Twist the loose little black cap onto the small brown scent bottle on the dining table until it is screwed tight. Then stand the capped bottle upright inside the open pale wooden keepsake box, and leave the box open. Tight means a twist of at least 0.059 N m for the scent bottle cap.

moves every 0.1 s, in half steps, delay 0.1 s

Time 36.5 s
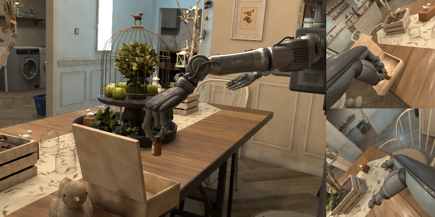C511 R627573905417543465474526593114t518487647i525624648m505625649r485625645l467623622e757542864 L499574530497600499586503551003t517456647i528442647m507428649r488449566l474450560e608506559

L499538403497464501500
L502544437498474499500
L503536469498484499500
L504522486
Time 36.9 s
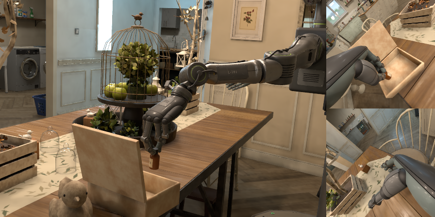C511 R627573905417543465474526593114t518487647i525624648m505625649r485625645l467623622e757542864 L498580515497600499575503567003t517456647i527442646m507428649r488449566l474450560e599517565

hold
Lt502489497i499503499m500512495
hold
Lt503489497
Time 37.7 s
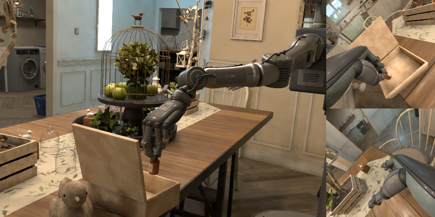C511 R627573905417543465474526593114t518487647i525624648m505625649r485625645l467623622e757542864 L498582514498600498573503568004t517457648i527442647m508428649r488449566l474450560e597520567

hold
hold
hold
hold
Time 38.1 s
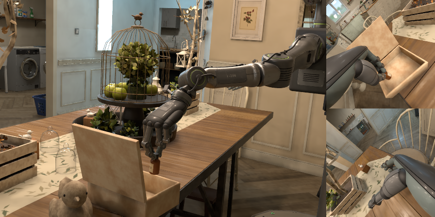C511 R627573905417543465474526593114t518487647i525624648m505625649r485625645l467623622e757542864 L499582514498600498573503568004t517457648i527442647m508428649r488449566l474450560e597520567

L502516501
L503536499
L504562502
L504574500
L504578500
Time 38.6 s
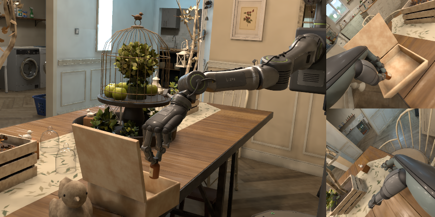C511 R627573905417543465474526593114t518487647i525624648m505625649r485625645l467623622e757542864 L499587514498600498573503568004t517457648i527442647m508428649r488449566l474450560e596523568

L504574500
L502560501t504487496i498504498m499512494
L502546501t504486496m499513494
L502530501t504485495i498505497
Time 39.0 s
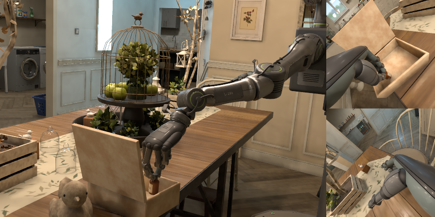C511 R627573905417543465474526593114t518487647i525624648m505625649r485625645l467623622e757542864 L499599514498600498573503568004t518457648i527442647m508428649r488449566l474450560e593530573

L502520501t504484495m499513494
hold
hold
hold
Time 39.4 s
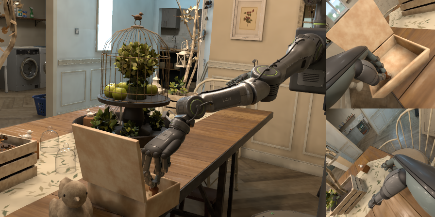C511 R627573905417543465474526593114t518487647i525624648m505625649r485625645l467623622e757542864 L499604514498600498573503568004t518457648i526442646m507429649r488449566l474450560e591533575

L504500502t504483494i499506497m499514493
hold
Lt504482494
Lt503482494i498507497
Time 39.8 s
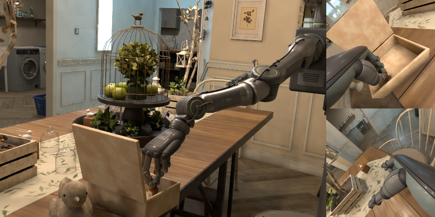C511 R627573905417543465474526593114t518487647i525624648m505625649r485625645l467623622e757542864 L499604514497600498573503568003t519457648i527442646m507429649r488449566l474450560e591533575

L503498499t501489497i499504498m500508496
Lt500498500i500501500m500501500
L503496499t500501500i500499500m500499500
hold
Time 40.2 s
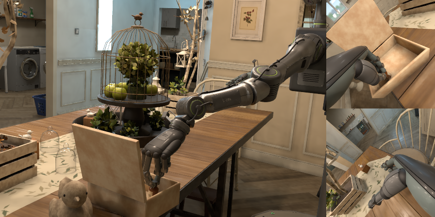C511 R627573905417543465474526593114t518487647i525624648m505625649r485625645l467623622e757542864 L499604514498600498573503568004t519457648i527441646m507429649r488449566l474450560e591533575

Lt500501500i500499500m500500499
Li500498500m500499500
Lt500504500i500495500m500496500
Lt500508500i501485501m500492500r500501502l500501502
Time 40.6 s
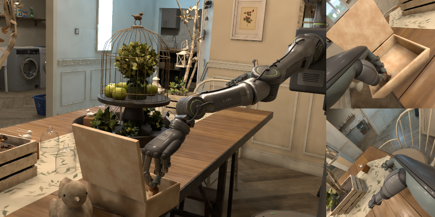C511 R627573905417543465474526593114t518487647i525624648m505625649r485625645l467623622e757542864 L499604513498600498573503568007t518459648i527441646m506427649r488449566l474450560e591533575

L502492501t500510500i501479502m501489500r500503508l501502507
L502480501i501484502m501493500r500502505l500502505
L504458502m501498500r500503505l501503505
L505424502i500498501m500502500r500502504l501502504
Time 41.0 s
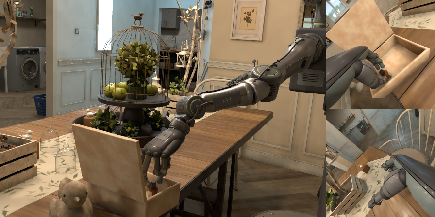C511 R627573905417543465474526593114t518487647i525624648m505625649r485625645l467623622e757542864 L499603513498600498573503568032t518468648i528421648m507416649r488451572l474452566e591532575

L511398505
L520384513
L531388523r500499502l500499501
L541406531l500499501
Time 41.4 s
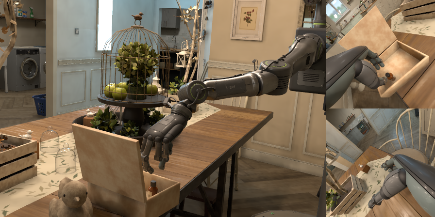C511 R627573905417543465474526593114t518487647i525624648m505625649r485625645l467623622e757542864 L500590514497600497573504569033t518469648i528418649m507418649r488453576l475454569e598525567

L546424536r500499502l500499501
L547440538
L545448537
L538458532
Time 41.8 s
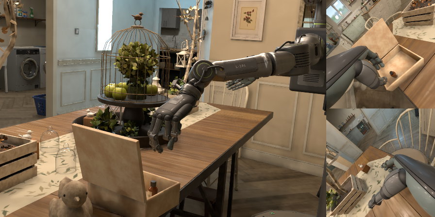C511 R627573905417543465474526593114t518487647i525624648m505625649r485625645l467623622e757542864 L506577518497600497573504569033t518470648i528418649m507418649r488452578l475453571e609508559

L527472523
hold
hold
L504498502
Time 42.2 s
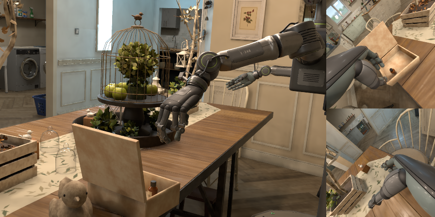C511 R627573905417543465474526593114t518487647i525624648m505625649r485625645l467623622e757542864 L510572523497600497573504568033t518470648i528418649m507418649r488452578l475453571e612493557

hold
hold
hold
hold
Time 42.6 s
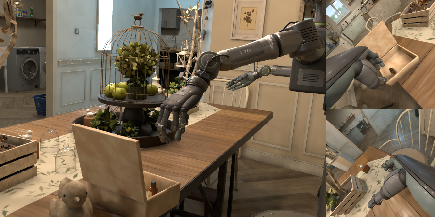C511 R627573905417543465474526593114t518487647i525624648m505625649r485625645l467623622e757542864 L510572523498600498573503568033t518470648i528418649m507418649r488452578l475453571e612493557

hold
hold
hold
hold
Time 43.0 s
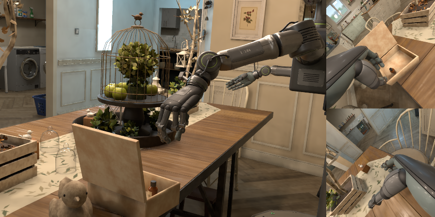C511 R627573905417543465474526593114t518487647i525624648m505625649r485625645l467623622e757542864 L511572523498600498573503568033t518470648i528418649m507418649r488452578l475453571e612493557

hold
hold
hold
hold
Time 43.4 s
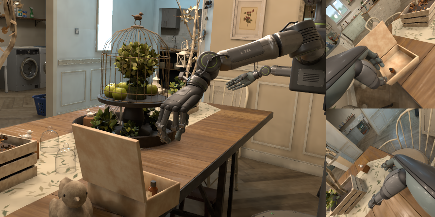C511 R627573905417543465474526593114t518487647i525624648m505625649r485625645l467623622e757542864 L511572523498600498573503568033t518470648i528418649m507418649r488452578l475453571e612493557

done
